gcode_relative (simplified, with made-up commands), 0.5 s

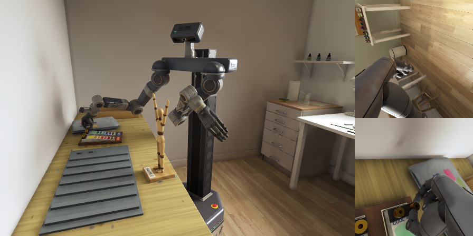R 480 -507 51, 0 0 -100, 20 -98 0, 2, tips 17 35 105, 18 60 107, 7 44 65, -10 41 58, -21 40 53. L 199 342 185, -70 29 -65, -58 -76 29, 96, tips 15 12 123, 21 -106 124, 4 -106 125, -13 -107 122, -28 -104 102. Base. Camera 1057 882 533, -70 -66 -27, -69 72 1

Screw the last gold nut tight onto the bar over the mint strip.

T1 G91 G1 X0.0 Y-0.1 Z0.0 A0.1 B-0.1 C17.0 S6.9
T1 M100 (thumb) -2.2 -11.5 5.1
T1 M100 (index) -2.3 11.4 4.7
T1 M100 (middle) 0.0 0.0 1.7
T1 M100 (ring) 0.2 -0.3 1.9
T1 M100 (little) 0.0 0.0 1.0
